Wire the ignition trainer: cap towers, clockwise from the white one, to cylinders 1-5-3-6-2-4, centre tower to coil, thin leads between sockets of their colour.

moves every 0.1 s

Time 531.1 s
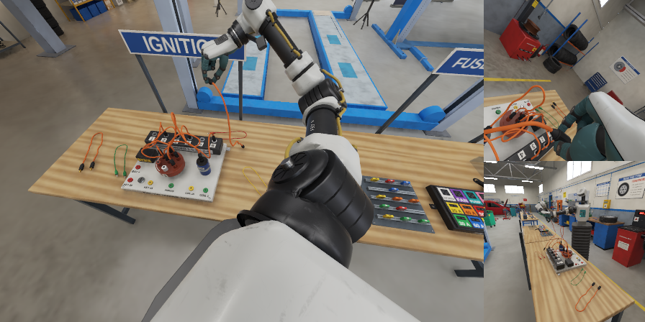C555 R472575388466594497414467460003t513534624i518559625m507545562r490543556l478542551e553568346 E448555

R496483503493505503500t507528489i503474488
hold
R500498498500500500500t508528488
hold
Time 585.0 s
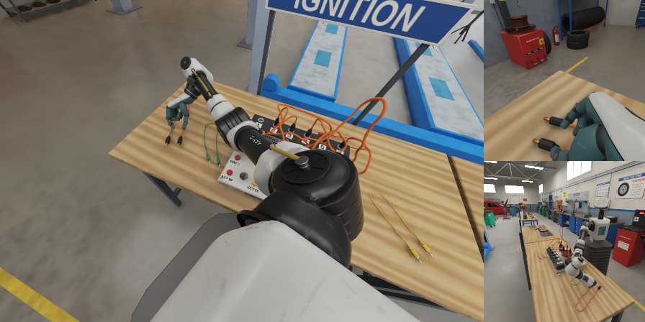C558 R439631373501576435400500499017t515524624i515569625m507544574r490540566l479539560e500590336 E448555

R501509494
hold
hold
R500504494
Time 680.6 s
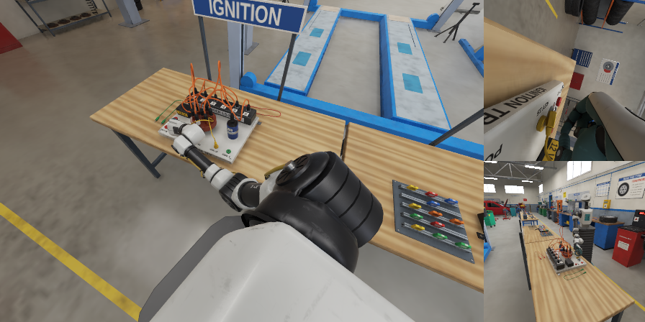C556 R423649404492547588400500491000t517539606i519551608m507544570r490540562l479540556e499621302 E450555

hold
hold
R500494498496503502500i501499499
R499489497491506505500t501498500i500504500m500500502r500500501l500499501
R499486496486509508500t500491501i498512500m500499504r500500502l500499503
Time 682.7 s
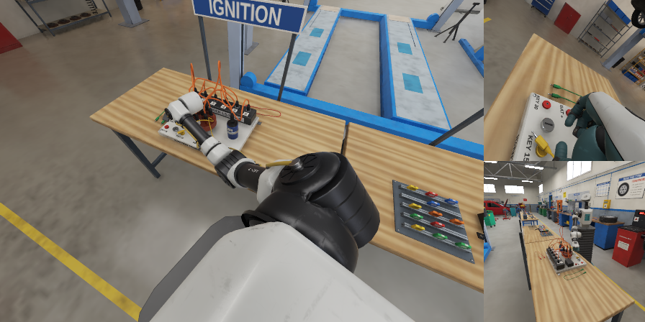C556 R424641400485598508427483566013t517527607i517567608m507544574r490541566l478539560e495610317 E450555

R496513499494508503500
R495518500491511504500
R496520500491512504500
R497519500494508503500
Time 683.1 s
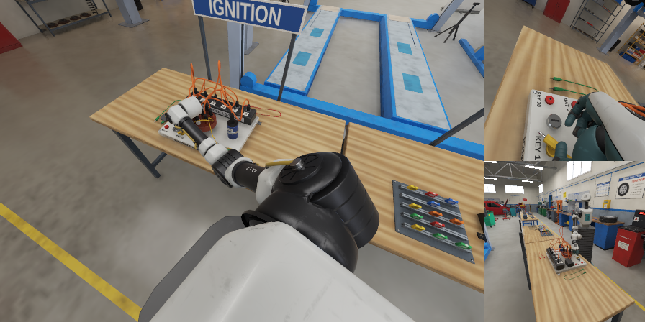C556 R422649401480598499438488578013t517527607i517567608m507544574r490541566l478539560e492609317 E450555

R500517499497504502500
R501513499
R501510499
R500507499
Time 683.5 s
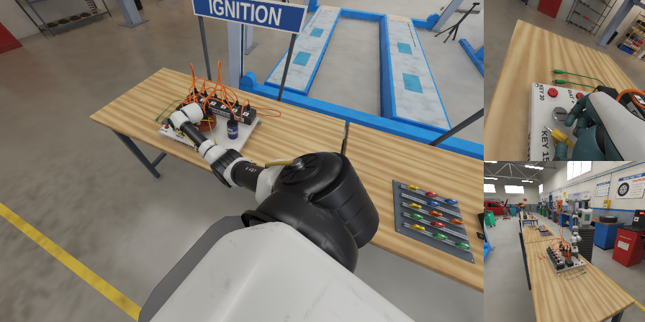C556 R421656401479598497441490580013t517527607i517567608m507544574r490541566l478539560e492609317 E450555

R500504499
hold
hold
hold
R501499497t500505500i501495500
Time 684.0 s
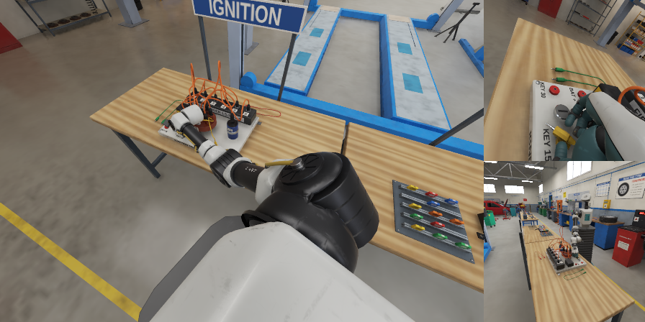C556 R421657401479598497441490580013t517527607i517567608m507544574r490541566l478539560e492609317 E450555

R502500496
Ri500495500
Ri500495500
Rt500501500i500495500
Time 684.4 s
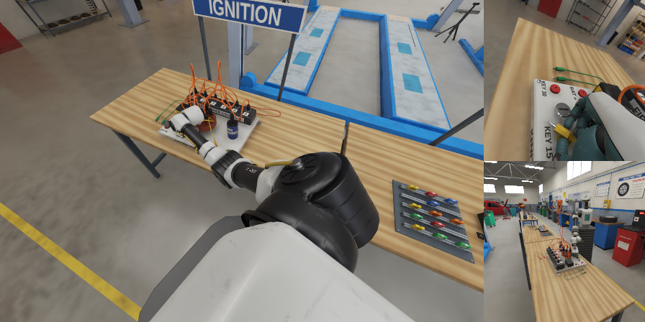C556 R422658400479598497441489580006t518532606i518561608m507544574r490541566l478539560e492610316 E450555

Rt500497500i501495500
Ri501495500
Rt500503499i501497498m500500499r500500499l501500499
Rt501509497i501494496m500500497r500500497l501500497
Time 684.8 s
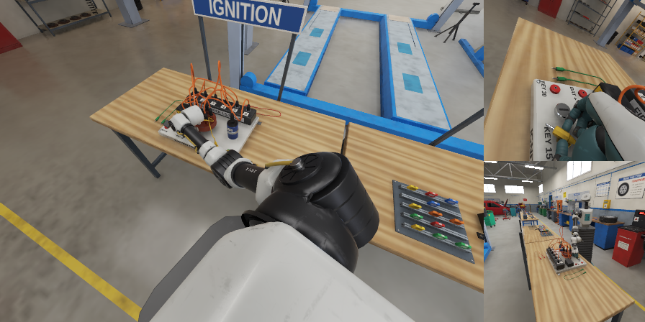C556 R422658400479598497441490580005t518530606i519556608m507544574r490541566l479539560e492609316 E450555

Rt501514495i501491494
Rt501513495i502489494m500500497r500500497
Rt501508497i502492496m500500497r499500497l501500497
Rt500505499i501495498m500500497
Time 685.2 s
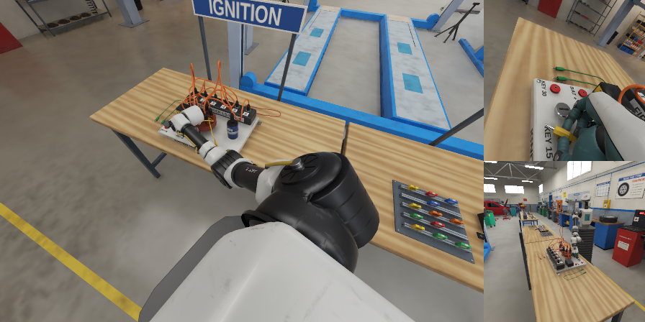C556 R422658400479598497441490580001t518534605i520556608m507544570r490541562l479539556e492610316 E450555

Rm500500497r500500497
R500498499i500493497m500500497r500501497l500500498
R500494499t501507497i501492496m500500497l500500498
R500488499t501506497m500500497r500501497l500500498
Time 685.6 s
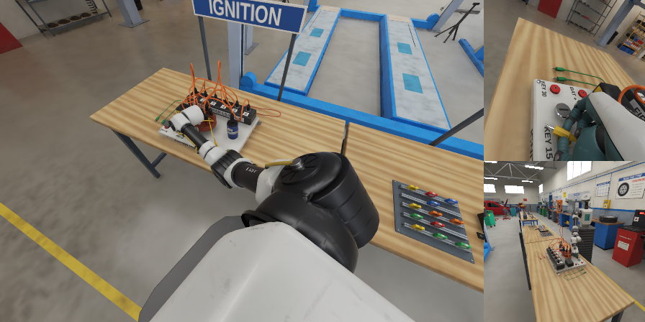C556 R422657400479598497441490580002t517534606i518557608m507544566r490541559l479539554e492609316 E450555

R500484498504497498500m500500497l500501498
R500484497509492496500r500501498
R499486494515487494500m500501498
R499486494520484493500
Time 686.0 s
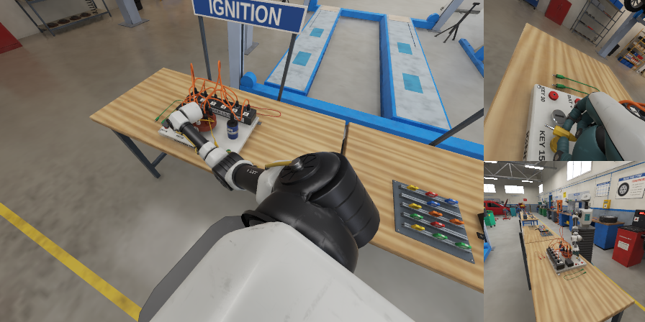C556 R422651400484598507432483572002t517534606i518557608m507544563r490542556l479540552e493611314 E450555

R498488493523481492500r499501499l500501499
R498488493524480491500
R499489492525480490500
R500490492525479490500
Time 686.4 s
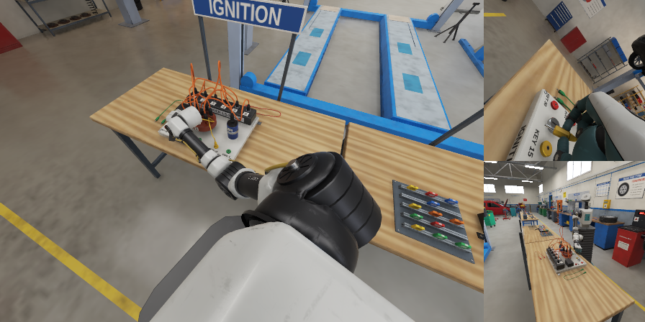C556 R422647399489594534415474546002t517534606i518557608m507545563r490543556l478541551e496617309 E450555

R500491493525479490500
R500491494525479491500t501507497
R500491495525480491500
R501492498525480490500t501508497i502491496
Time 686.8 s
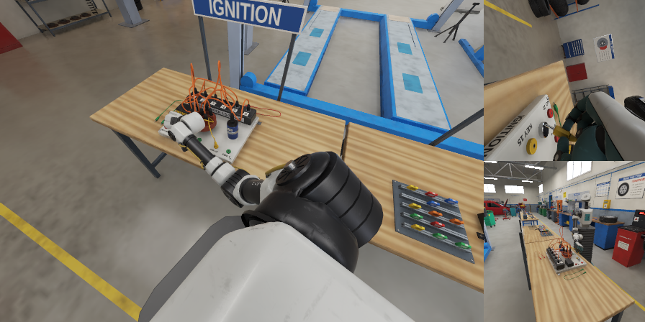C556 R421643398485574565403478503002t517534606i518557608m507545563r490543556l478541551e500621305 E450555

R502495502524480490500t501506497i502492496
R503498506522481491500t501508496i502491495
R503502508519484493500
R503505509515488495500t501507497i501493496
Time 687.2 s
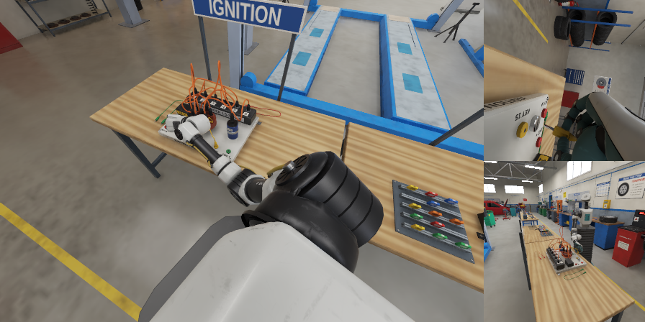C556 R422642400475555580404493475002t517534606i520557608m507545563r490543556l478541551e505621307 E450555

R502508506509493497500i500493496
R501510502503497498500
R500507500
R500502499
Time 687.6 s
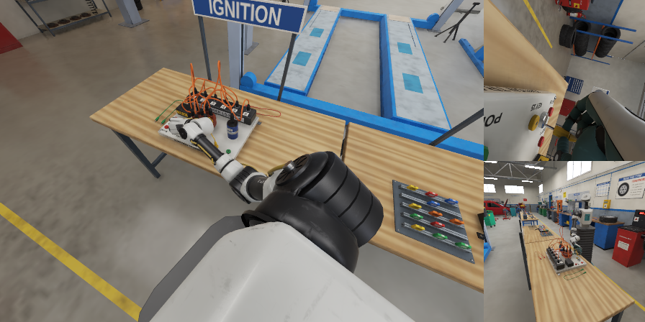C556 R422646403470547583406500466002t517534606i518557608m507545563r490543556l478541551e506621308 E450555

hold
hold
R499502500502500501500
R499506502504500501500
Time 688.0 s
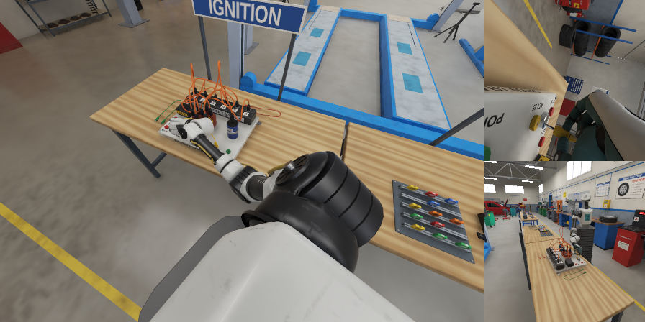C556 R422647403470546583406500466002t517534606i518557608m507545563r490543556l478541551e506621308 E450555

R499507501
R499504500
R500502499
R501502498
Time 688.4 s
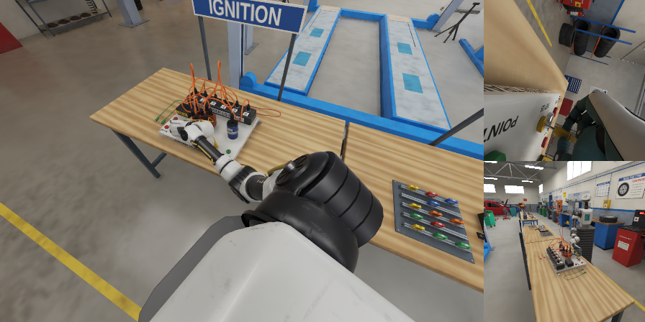C556 R421649404469544584406500466002t517534606i518557608m507545563r490543556l478541551e506620309 E450555

R501503498i501492496
R500504499t502509496i502491495
Rt502510495i502489494
Rt502511494i502488493
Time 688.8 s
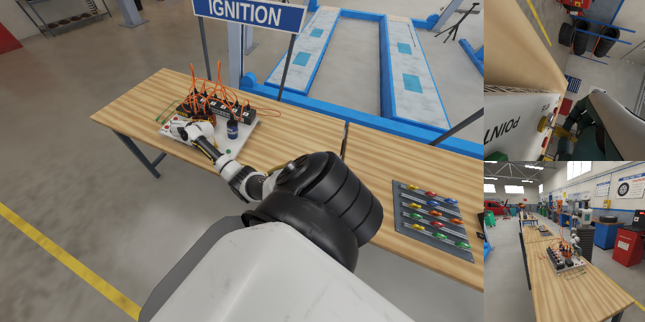C556 R421649404469544585406500466002t517534606i518557608m507545563r490543556l478541551e505620309 E450555

Rt503513494i503487493
Rt503514493i502486491
Ri499486491
hold
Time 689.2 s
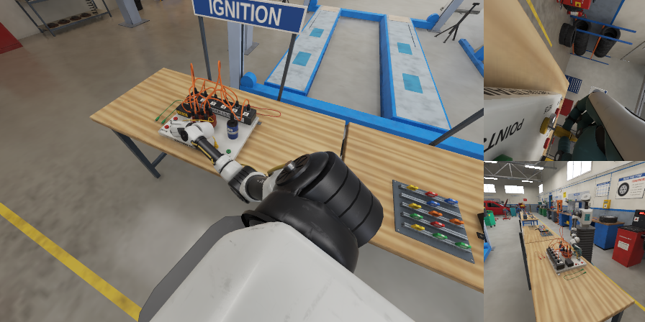C556 R421650404469544584406500466001t517535605i519556608m507545563r490543556l478541551e505620309 E450555

hold
R500496498
R500493499
R500491499t502510496i502489494
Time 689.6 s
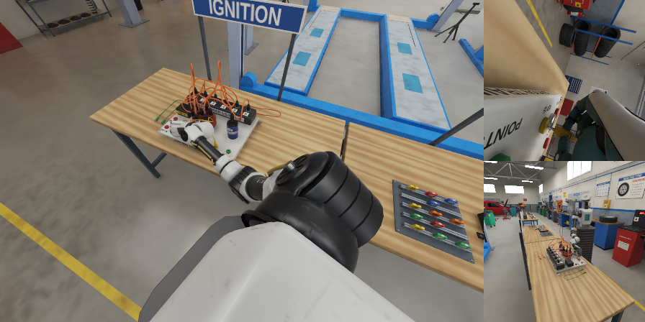C556 R422650404469544584406500466001t517535605i518556608m507545563r490543556l478541551e506620308 E450555

R501490499t502506498i501493496l500501500
R501493498
hold
hold
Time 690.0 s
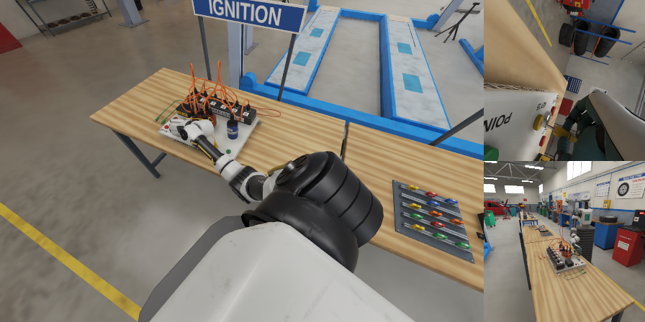C556 R422647404469544584406500466002t518534606i518557608m507545563r490543556l478542551e506620308 E450555

R500500499
R500502499
R500502499
R500502499
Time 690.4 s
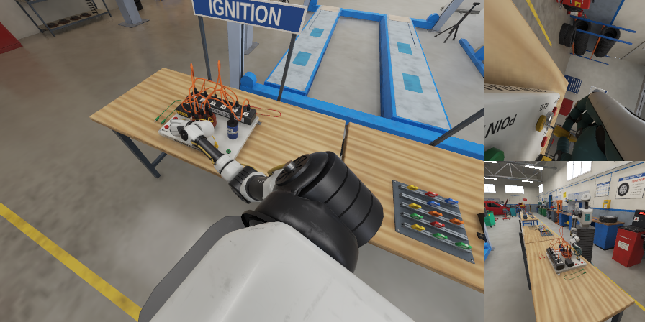C556 R422649404469544584406500466002t518534606i518557608m507545563r490543556l478542551e506620308 E450555

R500502498
R500501498
R500502498
R500503499t502508496i502491495
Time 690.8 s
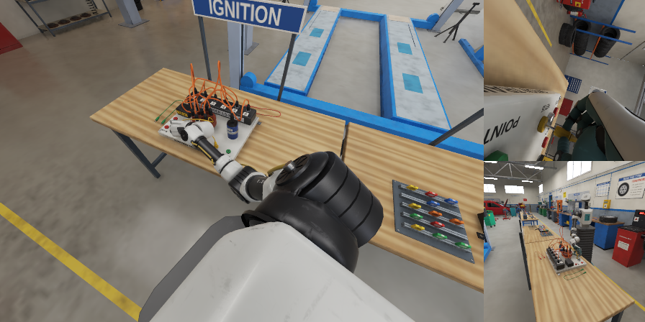C556 R421649404469544584406500466002t517534606i518557608m507545563r490543556l478542551e505620309 E450555

Rt502509496i502490495
Rt502511495i502489494
Rt503512495i503487493
Rt503513494i503486492
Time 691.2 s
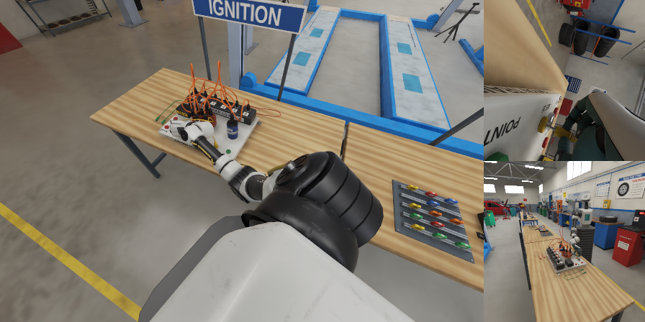C556 R421650404469544584406500466002t517534606i518557608m507545563r490543556l478542551e505620309 E450555

Rt503514493
R501500498
R501497498
R502496498
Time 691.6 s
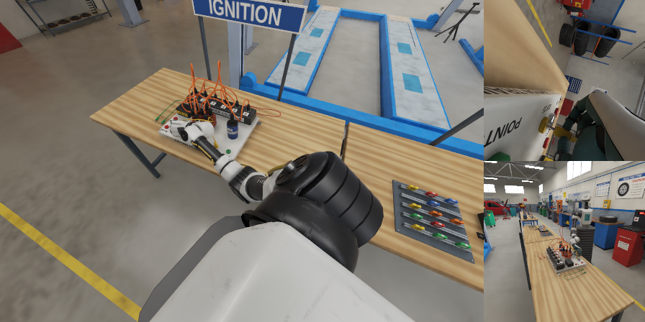C556 R422650404469545584406500466001t517535606i518556608m507545563r490543556l478542551e506620308 E450555

R502495497t502510496i502490494
R502499496t502506498i502493496
R501501497
R500502498i501493496
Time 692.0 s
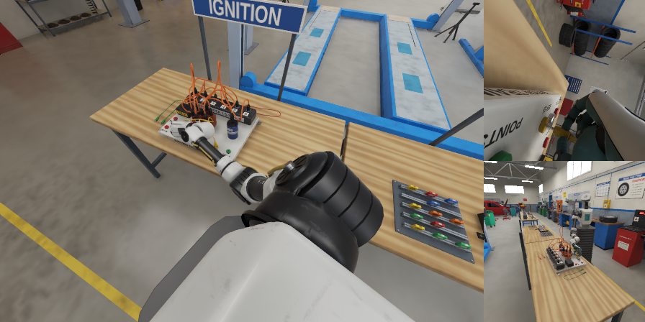C556 R422650403469544584406500466002t518534606i520557608m507545563r490543556l478542551e506621308 E450555

R500502499
R500501499
Rt502508496i502491495
Rt502510495i502490494
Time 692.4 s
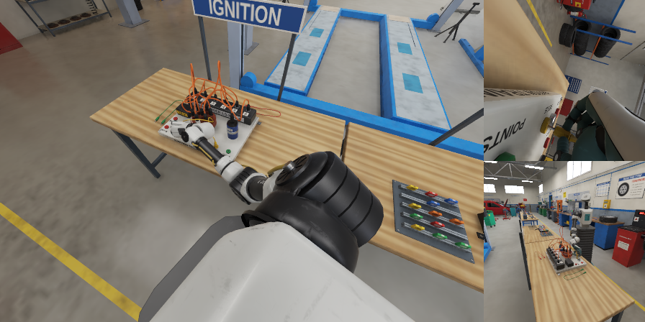C556 R422650403469544584406500466002t518534606i519557608m507545563r490543556l478542551e506621308 E450555

Rt502511495i503489494
Rt502515492i503485490m500500501r500500501l501499501
R501502497t503525484i504476481
R502504496t505532475i503470470
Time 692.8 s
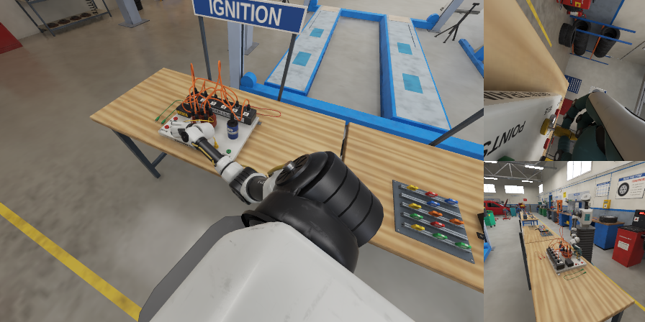C556 R422651403469544584406500466000t516536605i520557608m507545563r490543556l478541552e506621308 E450555

R502504496
R502505498
R502507498i508469472m500500499r500500499l500500499
R502508498t507529476
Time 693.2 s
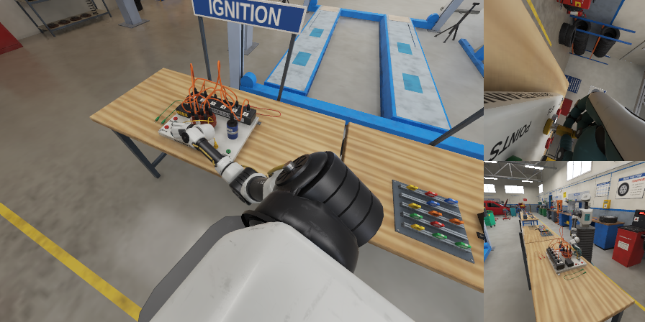C556 R422651403469543585406500466000t515538604i518559607m507545563r490543557l478541552e506621308 E450555

R503509497
R503508497
hold
hold
R502507497
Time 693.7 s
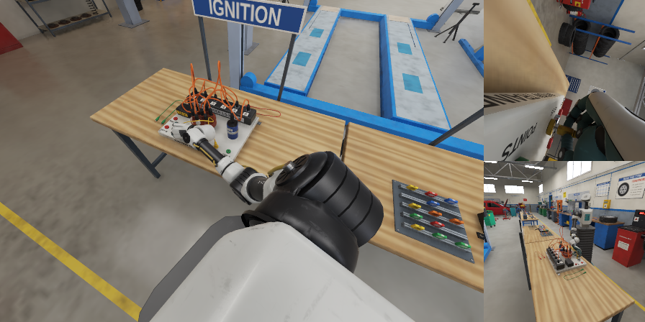C556 R423652403469543585406499466000t514540604i518560607m507545563r490543556l478541551e507621308 E450555

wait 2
R503509498
R504510499
R505512498
R505513498
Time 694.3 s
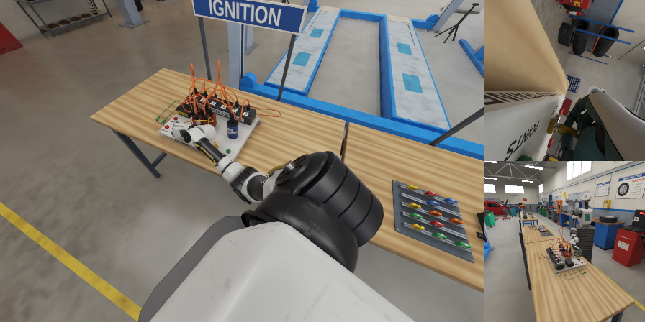C556 R423653404469543585406499466000t514541603i518561607m507545563r490543556l478541551e507621309 E450555

R505514498
R505515497t509525479r500501500
hold
hold
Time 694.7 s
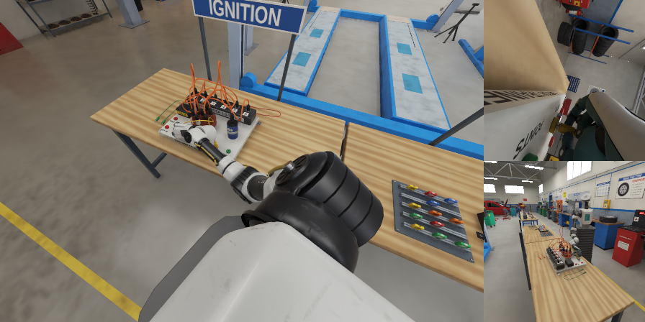C556 R423653404469543585406499466000t514542603i518563607m507545563r490543556l478541551e507621309 E450555

R504514497499499497500
R504515497498499496500
R505517497
R505517497499499497500
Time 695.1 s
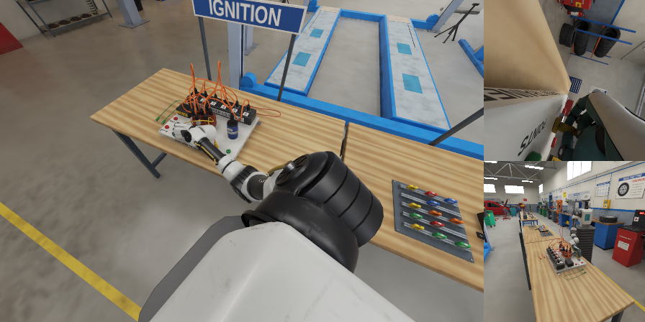C556 R424654405469544584406500466000t515543602i518563608m507545563r490543556l478541551e507620310 E450555

hold
hold
R503506497t508523482i509465474
R501499499t506516489i507470481m500499503r500499502l501500501
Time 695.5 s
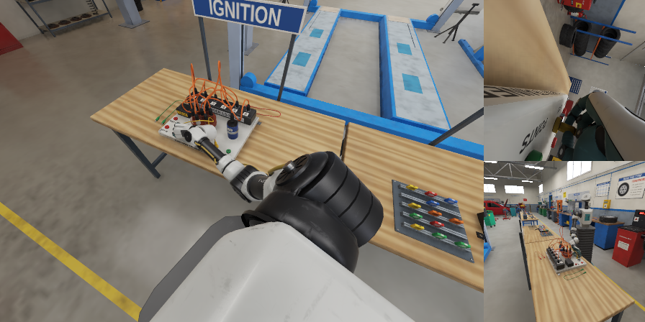C556 R424654405469544584406500466000t515543602i518564608m507545563r490543556l478541551e507620310 E450555

R500497499t503500499i502487494m500499506r500499503l501499503
Rt501486504i500502500m500498508r500498508l501498507
Rt501484504i500505500m500499508r500498505l500499505
Rt500484505i499506500m500500503r500499503l500499503
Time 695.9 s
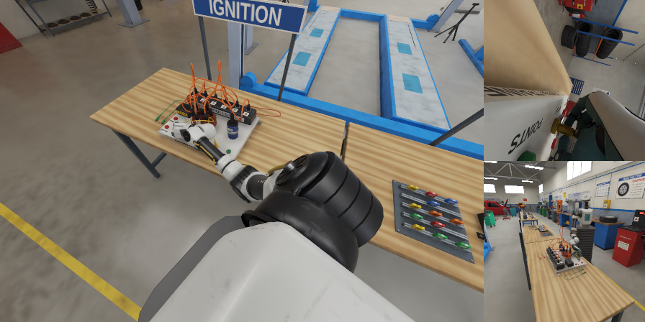C556 R424654404470546584406501465007t517532606i518565608m507543570r490541562l478539556e507620309 E450555

Rt500493501i499504500m499500503r500500502l500500502
Rt500499500m499501504r500500502
R500498500t500502499i500499500r500500502
R502491494m500501505r500500502l501500502
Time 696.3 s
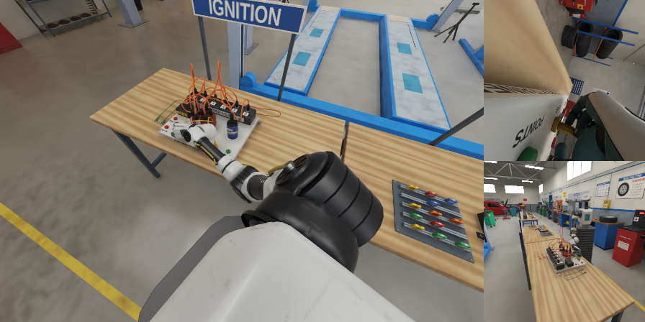C556 R424654404470545584406501465016t517526607i517569608m506543572r490541564l478539558e507621309 E450555

R504481487
R508471478499500500500m500500501r500499501
R512465471498501500500m500500499
R516461465492501499500m500500498
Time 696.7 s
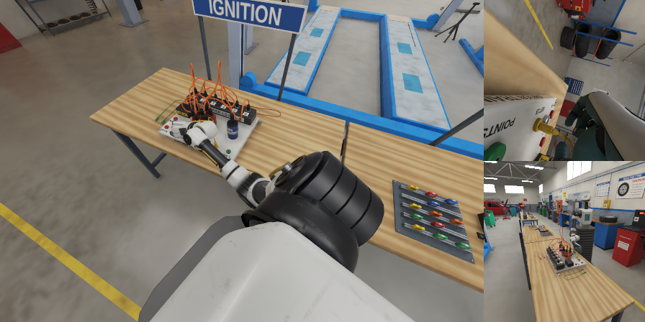C556 R427644396470547583406501465014t517527607i517567608m506544576r490540566l479539560e513625303 E450555

R519460462485502499500
R521459460481502499500
R522460459479502499500
R521461461480502498500
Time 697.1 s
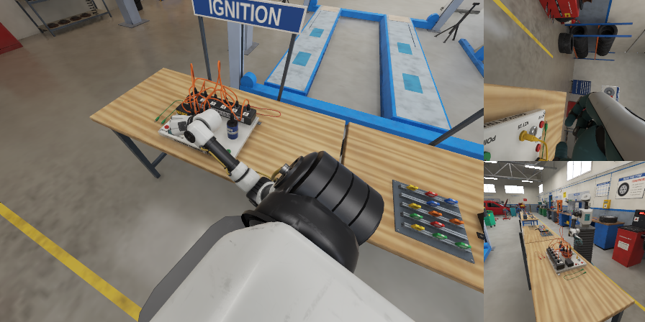C556 R435630381472564572405495468014t517527607i517567608m506544574r490540566l479539560e521626302 E450555

R520464464482502498500
R516470469484502498500
R512477476487501499500
R507486485
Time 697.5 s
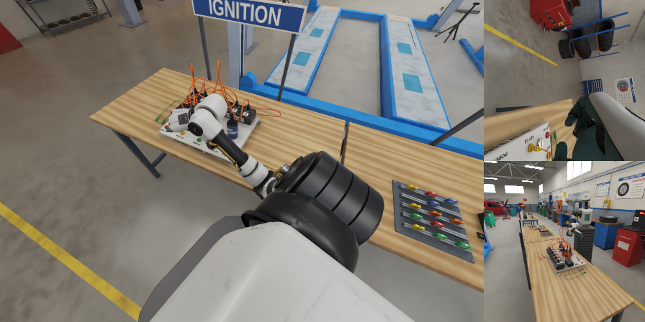C556 R443617366476580555404490473014t517527606i517567608m506544574r490540566l479539560e527624308 E450555

R502494494497500499500
hold
hold
hold
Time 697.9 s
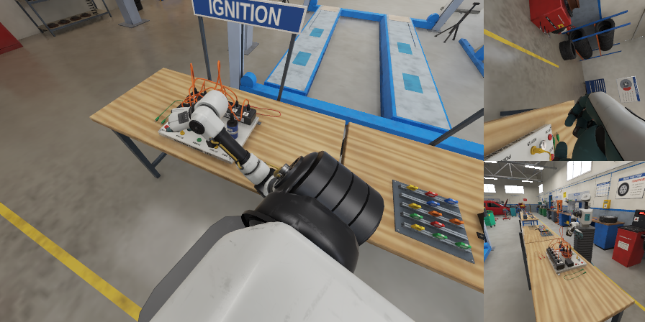C556 R444615364477583551404490473014t517527606i517567608m506544574r490540566l479539560e527623308 E450555

hold
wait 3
B501500500
B504500500
B509501500
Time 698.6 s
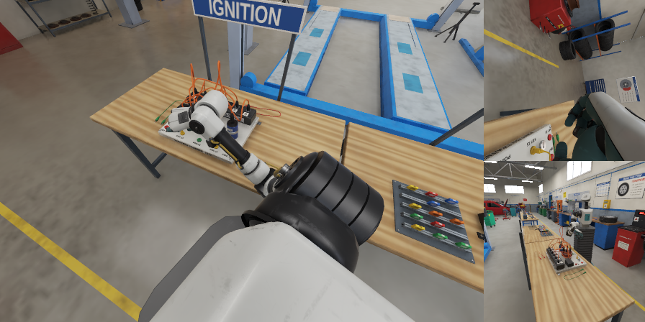C556 R444615364477582552404490473014t517527606i517567608m506544574r490540566l479539560e526623309 E450555

R498499500 B514502500
R497500501500500500500 B520502500
B525503500
B530503500
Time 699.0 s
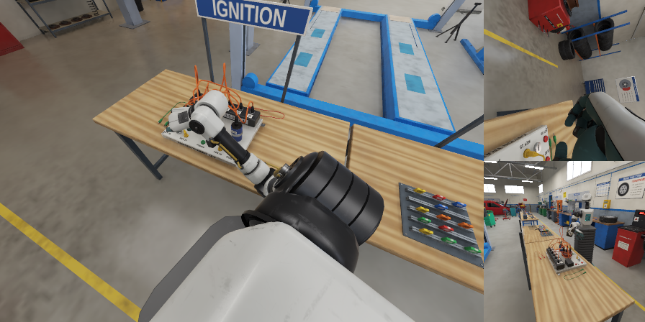C556 R444615364476582552404489473014t517527606i517567608m506544574r490540566l479539560e526623309 E450555

B534504500
R498499499 B538504500
B542504499
B545505499
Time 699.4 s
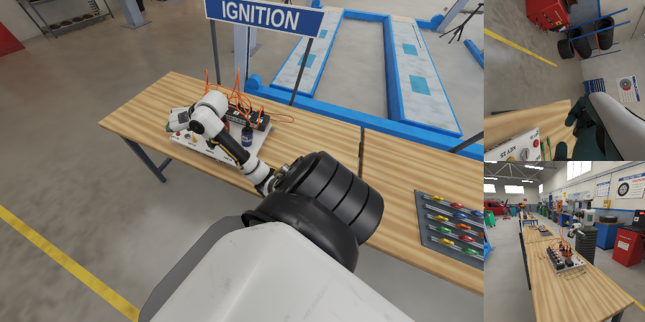C556 R444615364476582552404489473014t517527606i517567608m506544574r490540566l479539560e526623309 E450555

B547505500
B549505500
B551505500
B552506500
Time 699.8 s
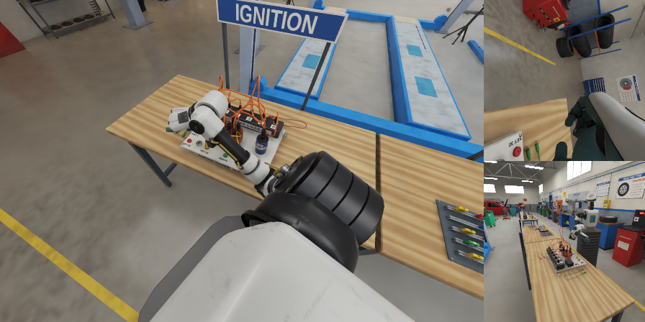C556 R444615364476582552404489473014t517527606i517567608m506544574r490540566l479539560e527623309 E450555

B553506500
B552506500
B551505500
B550505500
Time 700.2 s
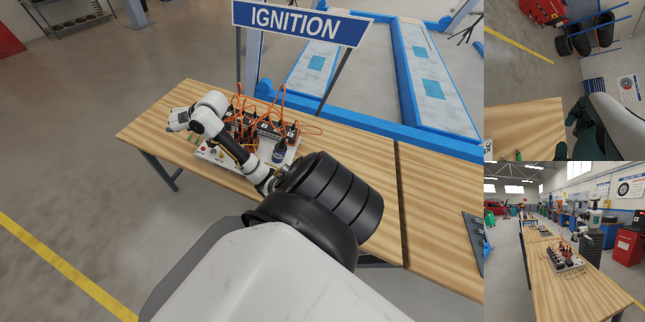C556 R444615364477582551404490473014t517527606i517567608m506544574r490540566l479539560e527623308 E450555

B549505499
B546505499
B543505500
B539504500
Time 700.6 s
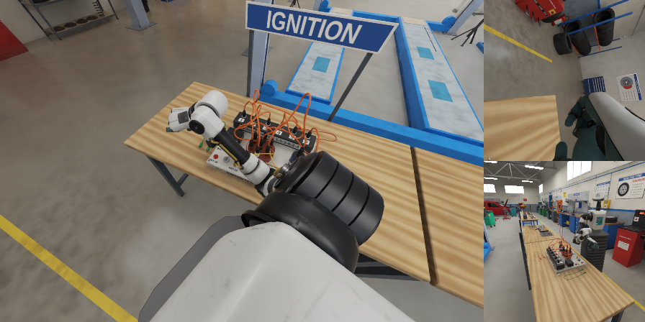C556 R444615364477583551404490473014t517527606i517567608m506544574r490540566l479539560e525623309 E450555

B535504500
B532503500
B527503500
B522502500
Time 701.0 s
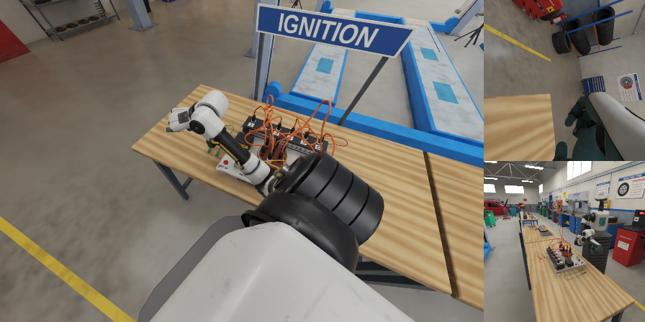C556 R444615364477582551404490473014t517527606i517567608m506544574r490540566l479539560e528623308 E450555

B516502500
B512501500
hold
hold
